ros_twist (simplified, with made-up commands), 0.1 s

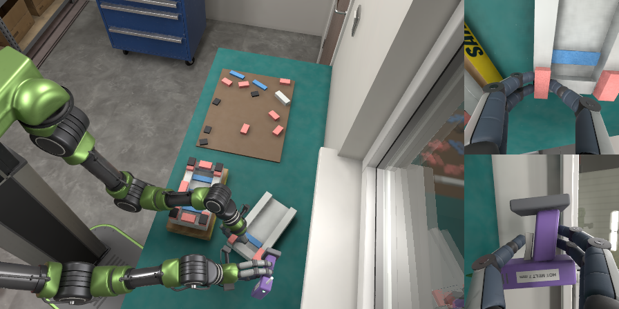R 734 285 211, 75 64 -16, 12 10 99, 46, tips 0 -34 145, 12 32 147, -12 28 146. L 568 371 62, 0 0 -100, 99 -10 0, 20, tips 0 19 145, 12 -18 146, -12 -18 146. Base. Camera 796 -3 1302, -29 45 -84, 83 55 1

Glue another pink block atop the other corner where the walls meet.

right_twist: {linear: {x: 0.000, y: 0.000, z: 0.000}, angular: {x: 0.00, y: 0.00, z: 0.00}}
right_gripper: {position: 0.031}
right_thumb: {thumb_x: 0.000, thumb_y: 0.000, thumb_z: 0.000}
right_index: {index_x: 0.000, index_y: 0.000, index_z: 0.000}
right_middle: {middle_x: 0.000, middle_y: 0.000, middle_z: 0.000}
left_twist: {linear: {x: 0.000, y: 0.000, z: 0.000}, angular: {x: 0.00, y: 0.00, z: 0.00}}
left_gripper: {position: 0.016}
left_thumb: {thumb_x: 0.000, thumb_y: 0.000, thumb_z: 0.000}
left_index: {index_x: 0.000, index_y: 0.000, index_z: 0.000}
left_middle: {middle_x: 0.000, middle_y: 0.000, middle_z: 0.000}
cmd_vel: {linear: {x: 0.000, y: 0.000}, angular: {z: 0.00}}
